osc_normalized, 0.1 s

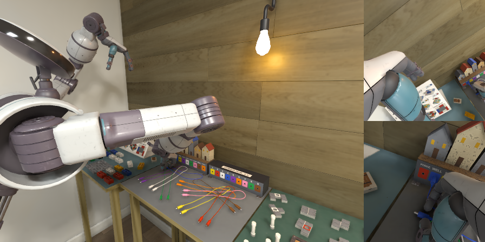R 713 65 1, 0 27 -96, 100 0 0, 8, tips 24 38 133, 26 79 135, 9 54 93. L 544 252 647, 0 0 -100, -100 0 0, 119, tips 21 14 152, 30 -130 154, 6 -130 154. Base. Camera -18 -770 570, 71 67 -22, 69 -73 -2

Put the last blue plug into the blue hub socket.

[0.001, 0.000, -0.006, 0.000, 0.000, 0.000, 0.87, 0.000, 0.000, 0.000, 0.000, 0.000, 0.000, 0.000, 0.000, 0.000, 0.000, 0.000, 0.000, 0.000, 0.000, 0.000, -1.00, 0.000, 0.000, 0.000, 0.000, 0.000, 0.000, 0.000, 0.000, 0.000, 0.000, 0.000, 0.000]
